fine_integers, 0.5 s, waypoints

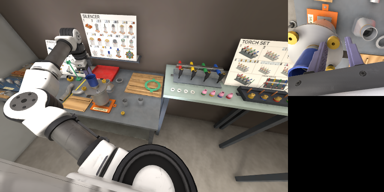R 678 450 225, -1 1 -100, 94 34 0, 35. Base. Head 11 49. Camera 247 15 608, 65 13 -75, 20 -98 0
67768,45019,22529,-18022,-25593,-40,3468,0,0,0,1994,8477

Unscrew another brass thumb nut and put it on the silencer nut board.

67259,44508,21329,-26996,-15876,-14,0,-6,0,-2,1980,8477
